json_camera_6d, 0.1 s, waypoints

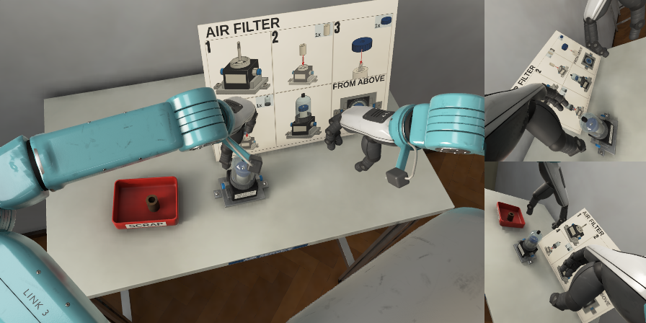R 186 -14 714, -5 50 86, -61 -70 37, 44, tips 15 17 124, 24 76 125, 6 76 125. L -11 -32 727, -4 50 87, -39 79 -47, 71, tips 16 -4 125, 24 -90 126, 6 -90 126. Base. Camera 799, 5 -50 -86
{"right": {"position": [0.186, -0.014, 0.714], "rotation": [-0.793, 0.507, -0.339, -0.608, -0.700, 0.375], "gripper": 0.044, "thumb": [0.015, 0.017, 0.124], "index": [0.024, 0.076, 0.125], "middle": [0.006, 0.076, 0.125]}, "left": {"position": [-0.011, -0.032, 0.727], "rotation": [0.920, 0.357, -0.163, -0.390, 0.789, -0.474], "gripper": 0.071, "thumb": [0.016, -0.004, 0.125], "index": [0.024, -0.090, 0.126], "middle": [0.006, -0.090, 0.126]}, "base": [0.000, 0.000, 0.000]}

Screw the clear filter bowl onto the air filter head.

{"right": {"position": [0.186, -0.014, 0.715], "rotation": [-0.793, 0.507, -0.338, -0.608, -0.700, 0.375], "gripper": 0.045, "thumb": [0.015, 0.017, 0.124], "index": [0.024, 0.076, 0.125], "middle": [0.006, 0.077, 0.125]}, "left": {"position": [-0.108, -0.028, 0.702], "rotation": [0.954, 0.278, -0.109, -0.294, 0.817, -0.496], "gripper": 0.072, "thumb": [0.016, -0.003, 0.124], "index": [0.023, -0.090, 0.126], "middle": [0.006, -0.090, 0.126]}, "base": [0.000, 0.000, 0.000]}
